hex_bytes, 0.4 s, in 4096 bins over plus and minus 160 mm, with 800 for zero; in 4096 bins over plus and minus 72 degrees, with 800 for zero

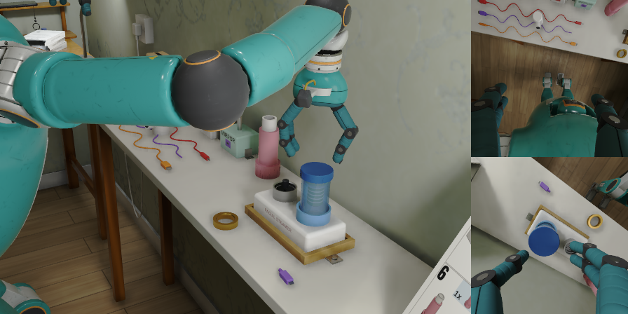R 141 395 886, -1 100 1, -91 -1 42, 63, tips 0 -41 145, 12 39 146, -12 40 146. L -339 203 1194, 1 100 0, 61 0 -79, 126, tips 0 75 145, 12 -74 147, -12 -74 147. Camera 572, 0 42 91, 100 -1 0

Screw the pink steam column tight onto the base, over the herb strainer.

481AC878F80280A7D27D38008008008008008008008008008007FF800800800800000800800800800800800800800800
